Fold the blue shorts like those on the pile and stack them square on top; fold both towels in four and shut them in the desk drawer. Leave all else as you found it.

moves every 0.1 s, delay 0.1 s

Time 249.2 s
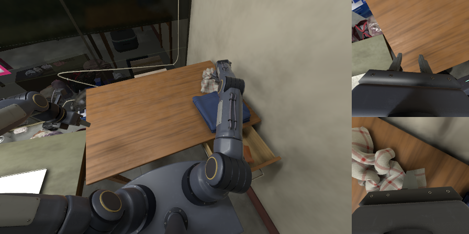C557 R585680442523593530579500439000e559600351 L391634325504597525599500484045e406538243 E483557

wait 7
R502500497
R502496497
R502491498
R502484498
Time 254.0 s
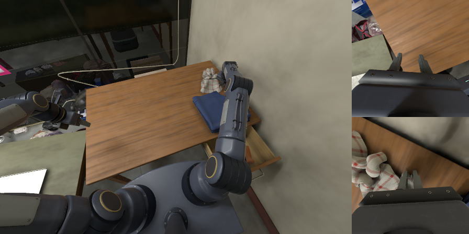C557 R590680439515594532578508438008e566598349 L391634325504597525599500484045e406538244 E483557

R497501501501500501497
hold
R498502500
R498502500500499501500
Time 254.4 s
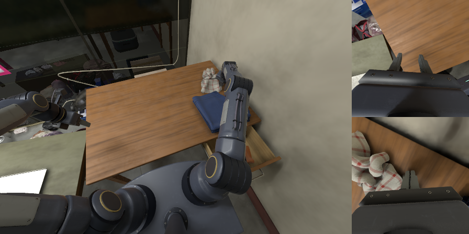C557 R589680440514593533578510439003e565598349 L391634325504597525599500484045e406538244 E483557

R498502500
hold
R499502499500500500500
hold
hold
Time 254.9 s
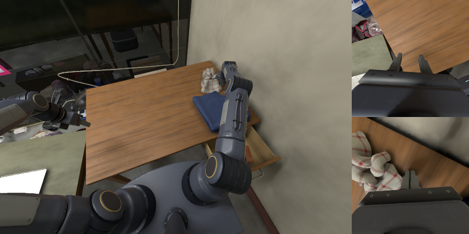C557 R589680441513593533579511439003e566599349 L391634325504597525599500484045e406538244 E483557

hold
R498497498
R496492498500499499500
R494483499501499498500
R491474499502499497500
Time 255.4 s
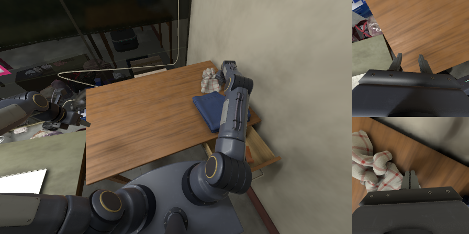C557 R587678440514593533579510440003e565597348 L391634325504597525599500484045e406538243 E483557

R489468499502498496500
R487464498502497496500
R486461498503497496500
R485461498503498496500
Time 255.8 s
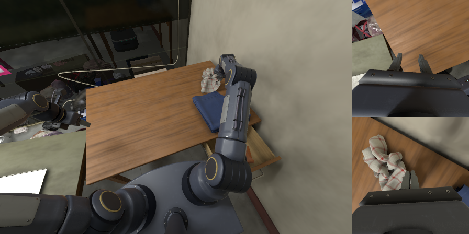C557 R583664440518591537582507443003e561585346 L391634325504597525599500484045e406538243 E483557

R484461498503497495500
R484464498502497496500
R484465498503497496500
R483465498503496496500
